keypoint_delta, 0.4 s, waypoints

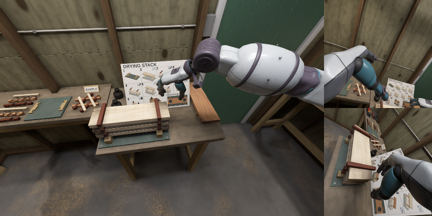R 47 393 465, 6 98 18, -93 -1 38, 71, tips 21 13 153, 30 104 155, 6 104 155. L -481 28 259, 68 51 52, 45 26 -85, 119, tips 21 14 152, 30 -130 154, 6 -130 154. Base. Camera 1468, 0 73 69, 100 0 0

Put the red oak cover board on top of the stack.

R532512531509502425507501538t500482500i500517500m500518500 L500500500i500500500m500500500 B500500500
